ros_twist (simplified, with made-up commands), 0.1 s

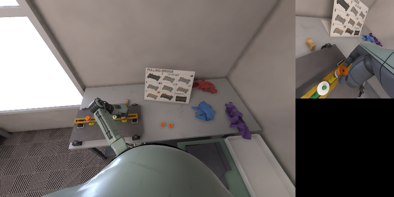R 527 281 135, 1 0 -100, 62 -79 0, 15, tips 19 32 149, 20 79 150, 8 54 76, -13 52 67. Base. Head 10 53. Camera 103 13 948, 60 10 -80, 17 -98 0

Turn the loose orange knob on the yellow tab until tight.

twist: {linear: {x: 0.000, y: 0.000, z: 0.000}, angular: {x: -0.02, y: -0.01, z: -0.61}}
gripper: {position: 0.013}
thumb: {thumb_x: -0.002, thumb_y: -0.041, thumb_z: 0.010}
index: {index_x: -0.010, index_y: 0.051, index_z: 0.010}
middle: {middle_x: 0.000, middle_y: 0.000, middle_z: 0.000}
ring: {ring_x: 0.000, ring_y: 0.000, ring_z: 0.000}
cmd_vel: {linear: {x: 0.000, y: 0.000}, angular: {z: 0.00}}
head: {pan: 0.00, tilt: 0.00}
